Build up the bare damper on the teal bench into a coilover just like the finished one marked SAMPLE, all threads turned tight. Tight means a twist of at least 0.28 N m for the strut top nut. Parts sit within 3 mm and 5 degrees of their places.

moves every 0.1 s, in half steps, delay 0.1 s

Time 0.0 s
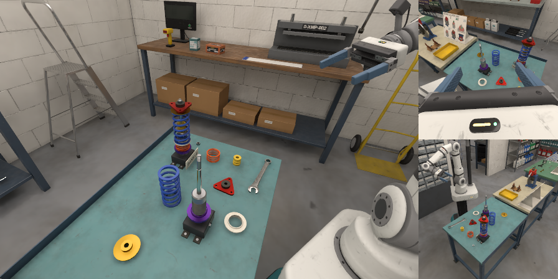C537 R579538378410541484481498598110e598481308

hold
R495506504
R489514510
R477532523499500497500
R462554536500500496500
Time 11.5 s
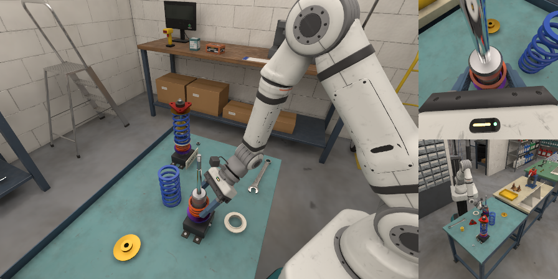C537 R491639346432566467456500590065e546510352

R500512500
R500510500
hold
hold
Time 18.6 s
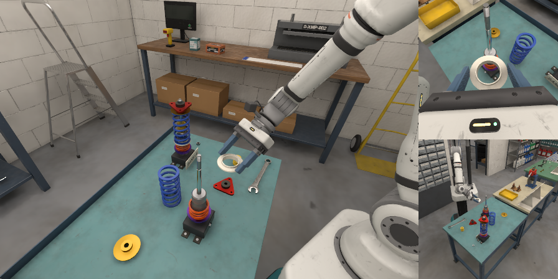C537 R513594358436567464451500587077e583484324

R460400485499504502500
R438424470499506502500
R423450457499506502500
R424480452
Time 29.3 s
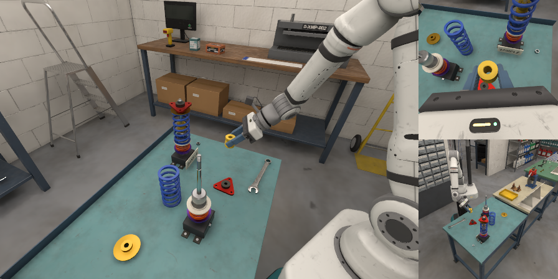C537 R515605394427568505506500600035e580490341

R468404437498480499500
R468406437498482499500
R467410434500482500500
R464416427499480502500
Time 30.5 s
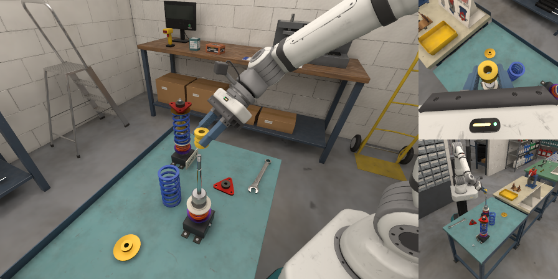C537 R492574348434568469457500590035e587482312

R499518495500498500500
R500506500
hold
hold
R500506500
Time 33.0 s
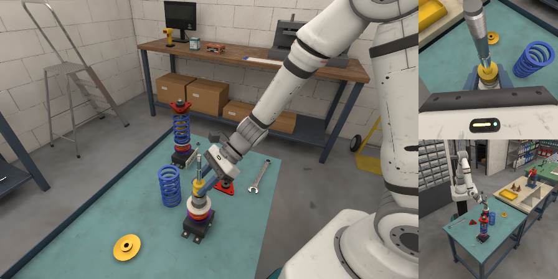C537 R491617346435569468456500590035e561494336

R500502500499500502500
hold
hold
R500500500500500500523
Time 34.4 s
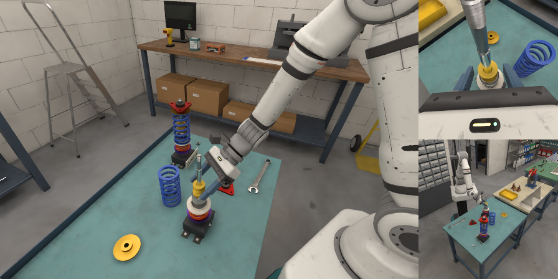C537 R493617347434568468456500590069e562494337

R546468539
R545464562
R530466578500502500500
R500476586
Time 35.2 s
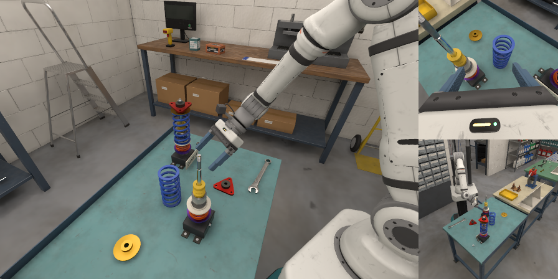C537 R493610373433567469458500591098e567495344

R407536519
R416542504
R431544494
R455536490
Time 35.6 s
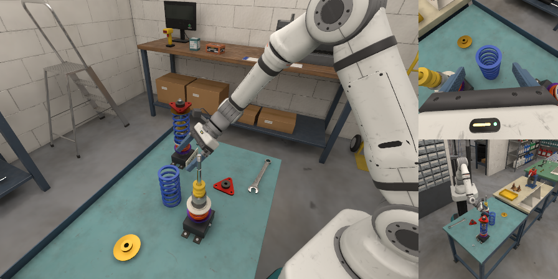C537 R474618377432567469459501591098e553506352

R476526490
R491512495
hold
R500500500
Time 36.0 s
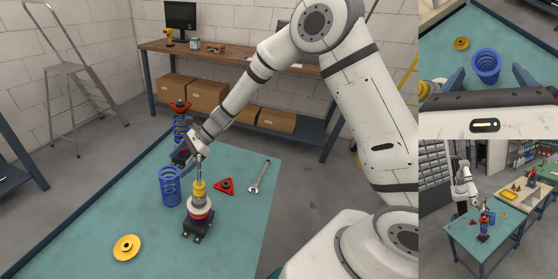C537 R471622376432567470459500591098e549508353

hold
R498502499
R496508495
R489518491
R480536483
R472548481
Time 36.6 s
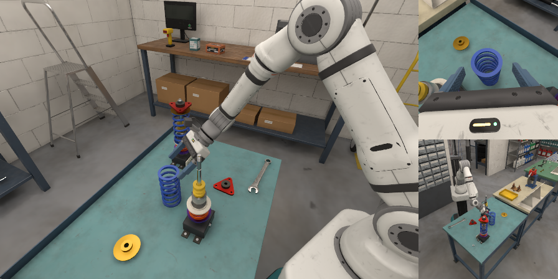C537 R469624374432567470459500591098e546511354

R474548482
R478538487
R484526493
R489516496
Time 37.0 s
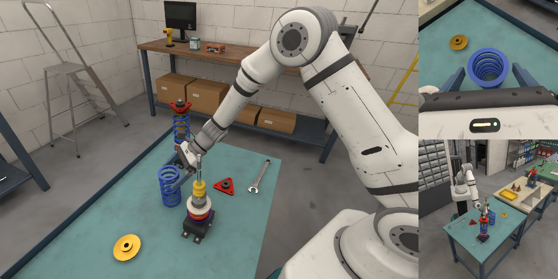C537 R464634371432567470459500591098e541516355

R495508497
R498502499
hold
hold
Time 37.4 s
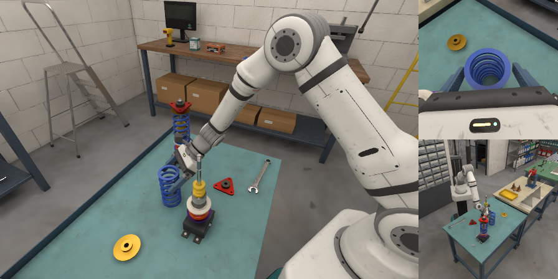C537 R463635371432567470459500591098e540517355

R500500500500502500460
R500500500500502500460
R501498498500500500460
R501498498500500500460
R500500500500500500460
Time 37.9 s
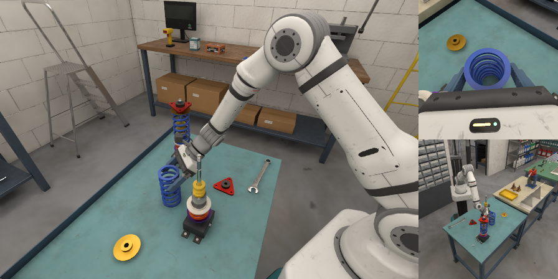C537 R463635371432567470460500592081e540517355

R500500500500500500490
R500500500500500500490
R500500500500500500490
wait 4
R500488500
R500474500
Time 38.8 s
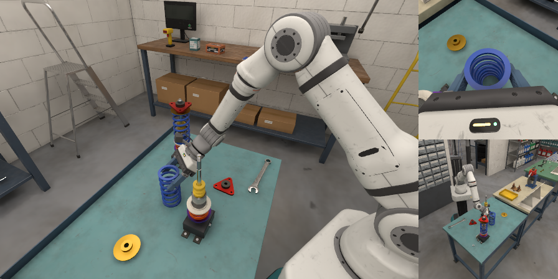C537 R463635371432567470460500592074e540517355

R503444499
R505420499
R510398499
R513390498501498503500
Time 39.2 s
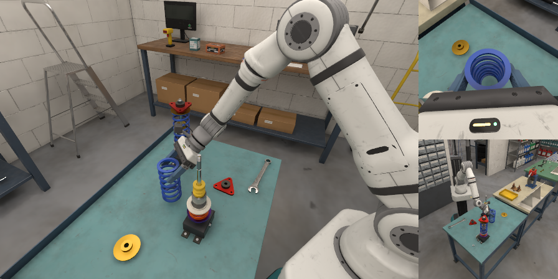C537 R464621371432567470460501592074e546508349

R514388499
R514388499
R513388498
R513388498
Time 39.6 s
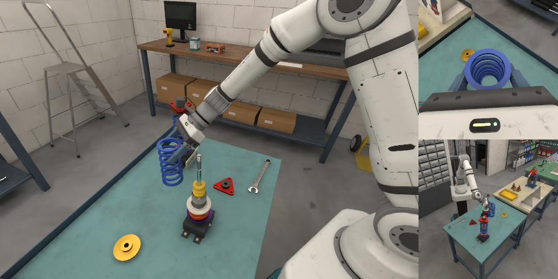C537 R466601370432567470459500591074e554499343

R514390497
R514390497
R517390491500498500500
R521390484
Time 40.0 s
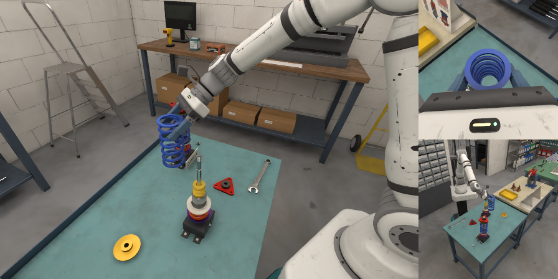C537 R469579369432567469459500591074e565491333

R524392475
R528396468
R534404458501498503500
R543416451
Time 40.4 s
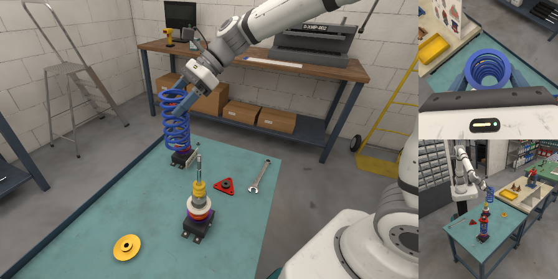C537 R475555363433567469458500591074e578484320

R556438440500496500500
R565460434
R559486440
R546506453499498502500
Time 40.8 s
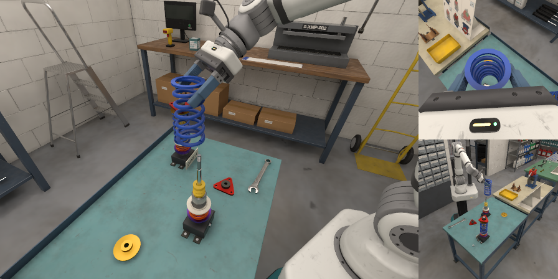C537 R487547350433567468457500590074e591481307

R527518474
R512522491
hold
R503504499
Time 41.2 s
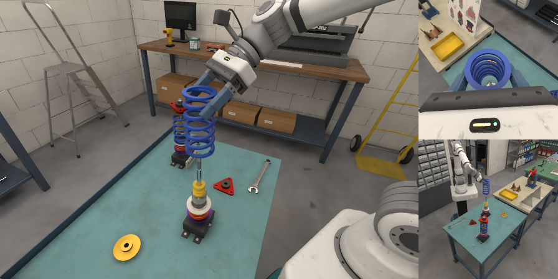C537 R491551346433567467456500590074e594481305

hold
hold
R500506500502500501500
R500520500
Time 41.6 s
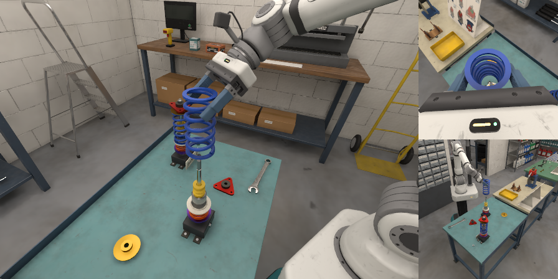C537 R491551346433567467456500590074e593481305

R500546500502500501500
R502568501504500500500
R502586501
R503596499
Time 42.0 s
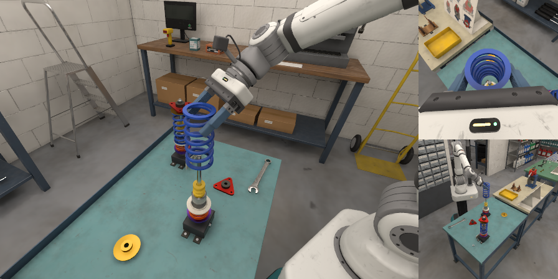C537 R490565346433567469456497590074e590481309

R501602498
R500600500
R503592499
R504582500
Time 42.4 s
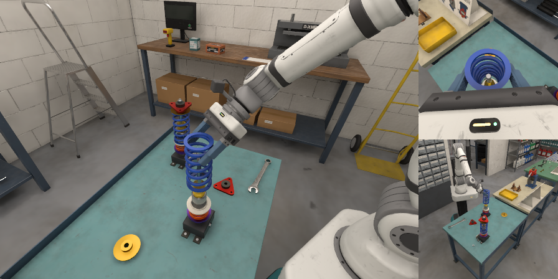C537 R490585346433567469456497590074e582483316

R503572499
R503564499
R503548499
R503534499
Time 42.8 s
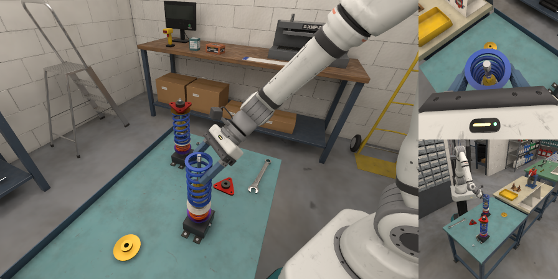C537 R490601346433568469456497590074e571487326

R503522499
R503516499
R502510501499500502500
R502506501
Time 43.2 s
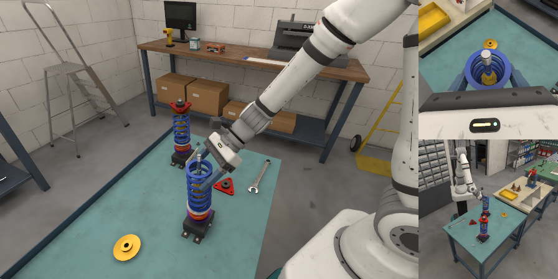C537 R491605346433567469456497590074e568489329

hold
R500498500
hold
hold
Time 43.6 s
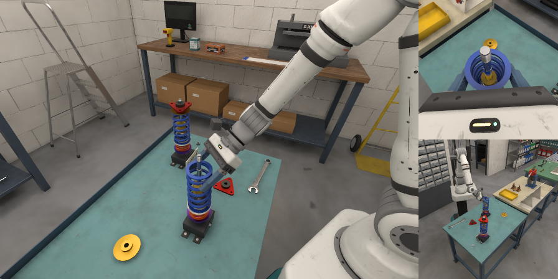C537 R491606346433567469456497590074e568489330

R500500500500500500524
hold
hold
hold
R501500498
